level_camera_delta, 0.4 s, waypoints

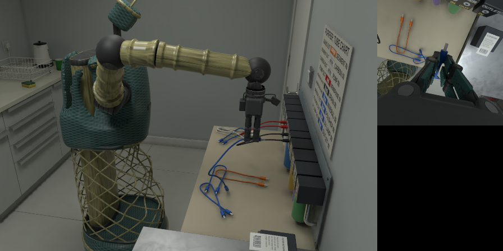R 223 520 1063, 0 100 -1, -20 -1 -98, 13. Base. Camera 1688, 0 41 91, 100 0 0

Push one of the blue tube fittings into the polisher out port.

R539551465500500500487 B500500500
